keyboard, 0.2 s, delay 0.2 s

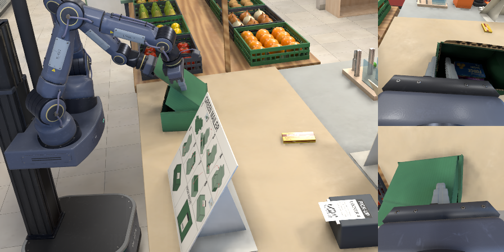R -81 694 1611, 19 93 33, -5 34 -94, 0. L -127 724 1819, 89 46 -3, -3 -2 -100, 20. Base. Camera 859, -4 47 88, 100 9 0

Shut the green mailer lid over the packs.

R> f1 w1 L> a9 r13 w28 i6 e4 j3
